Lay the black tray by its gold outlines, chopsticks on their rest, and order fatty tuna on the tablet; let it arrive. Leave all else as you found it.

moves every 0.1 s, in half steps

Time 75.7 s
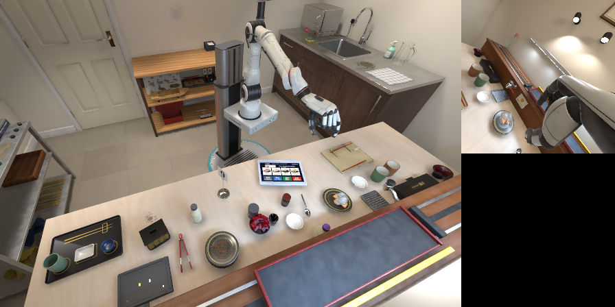C545 R611652439519592466573463442043t522522677i521611678m509562605r486557594l470556585e536583570

hold
R520504505499502502500t500507500i500494500
R544510508500504504500t500513500i500489500
R561516511501506505500t500513500i500488500
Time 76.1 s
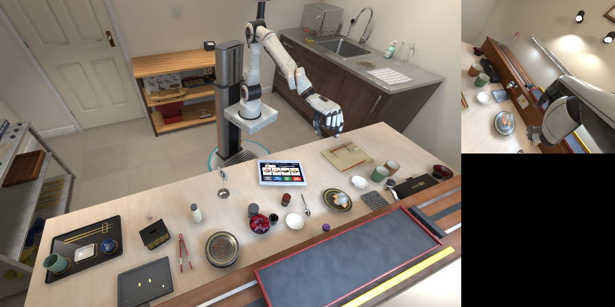C545 R617653440517593466572465440030t522531677i522603678m509562605r486557594l470556585e536583569

R566518514500506504500t500511500i500488500
R565520516499506506500t500507498i501492498m500500499r500500498l500500499
R560518517499506506500t499500500i500498500m500500501r500500499
R555516517498504503500t500499500i500499500m500500501
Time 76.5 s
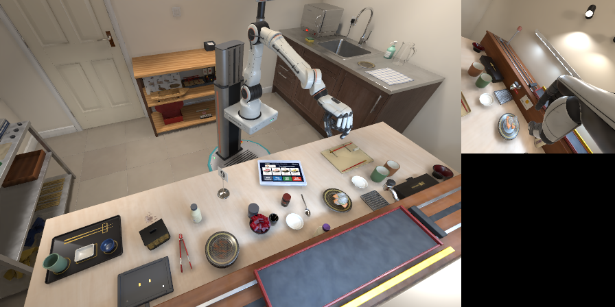C545 R629657442511593465571468437018t521539676i522594677m509562605r486557593l470556584e539583564

R552516515499504502500t501513497i501486497m500500497r500501498l500500498
R551518516501506503500t500502500i499498500m500500499r500500501l500500501
R552520519500506504500t500507499i500494499m500500499r499500500l501500500
R550520518500506504500t500494502i499507502m500500501r500500501l501500501
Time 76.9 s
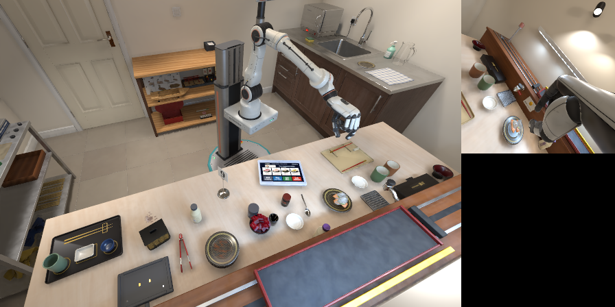C545 R642662446507593465569471434008t522545675i522588677m509562604r486557593l470556584e543584561

R552522519500506504500t500496501i499504501m500500502r500500501
R562530525499508506500l500500501
R578538533499510509500
R584544539501512510500
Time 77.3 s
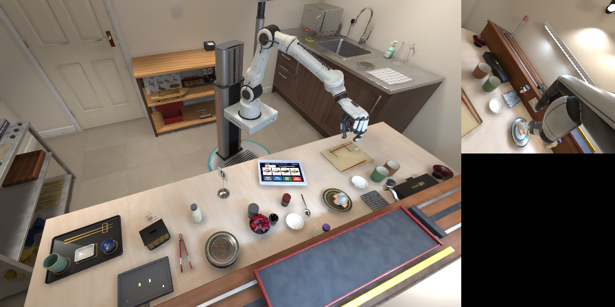C545 R654668451500594465567474430016t521540676i521592678m509562606r486557594l470556585e552586555

R582546542501512510500
R580550545499512509500
R579552547499510509500
R576554548501510510500
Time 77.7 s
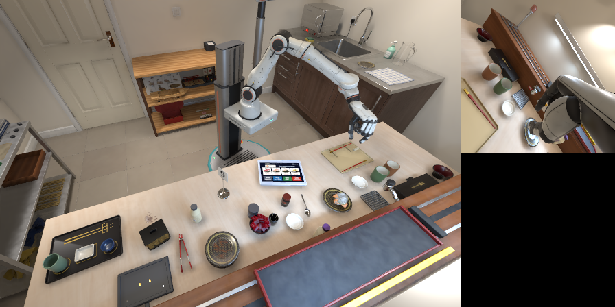C545 R674681462488594467561481423016t521540676i521592678m509562606r486557594l470556585e569591551

R573556550503512511500
R569560553504512509500
R566560553502510508500
R562560556502510508500
